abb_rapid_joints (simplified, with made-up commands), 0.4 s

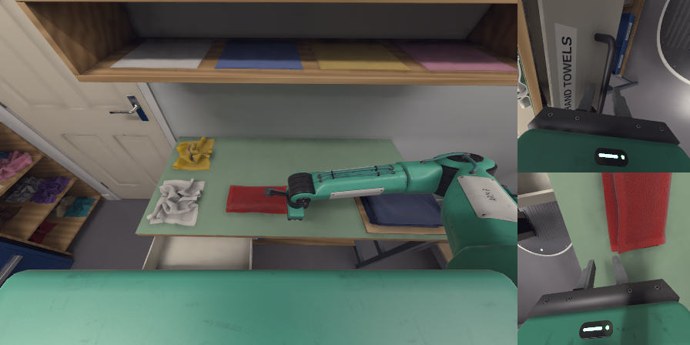R joints 71 38 -102 124 57 -79 2, 418 -120 906, 11 0 -99, 99 -1 11, 33. L joints 13 49 -123 111 -57 -92 37, 130 258 712, 77 0 -64, -64 1 -77, 33. Torso joints 743. Base. Head 0 52. Camera 128 1 1527, 61 0 -79, 0 -100 0
T_ROB_R: MoveAbsJ [70.6,38.3,-102.2,124.2,57.0,-79.5,2.0], v10, fine, tool0;
T_ROB_R: g_MoveTo 32.9;
T_ROB_L: MoveAbsJ [12.9,48.7,-122.8,111.1,-56.7,-91.7,37.2], v10, fine, tool0;
T_ROB_L: g_MoveTo 32.9;
Set_torso [742.7];
Set_base [0.0,0.0,0.0];
Set_head [0.0,52.0];

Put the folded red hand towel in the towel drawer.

T_ROB_R: MoveAbsJ [70.7,38.3,-102.1,124.2,57.1,-79.5,2.0], v10, fine, tool0;
T_ROB_L: MoveAbsJ [7.7,51.1,-121.0,114.2,-62.2,-94.0,35.0], v100, fine, tool0;
Set_torso [741.9];
Set_base [0.1,0.2,0.0];
